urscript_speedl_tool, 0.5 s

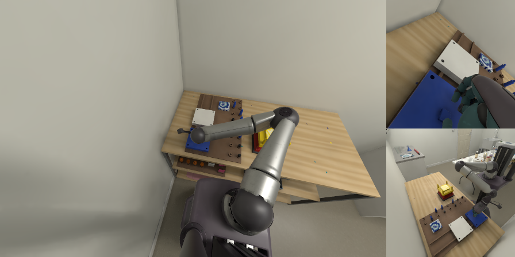R 37 730 419, 0 100 0, 22 0 97, 18, tips 17 24 107, 17 70 108, 6 44 74, -10 40 66, -22 39 60. Base. Camera 799, 0 84 55, 100 0 0

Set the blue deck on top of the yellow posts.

speedl(in_tool([-0.003, 0.001, 0.000, 0.00, 0.00, 0.00]), a=5)
rq_move(208)
set_thumb([0.000, 0.000, 0.000])
set_index([0.000, 0.000, 0.000])
set_middle([0.000, 0.000, 0.000])
set_ring([0.000, 0.000, 0.000])
set_little([0.000, 0.000, 0.000])
set_base([0.000, 0.000, 0.000])
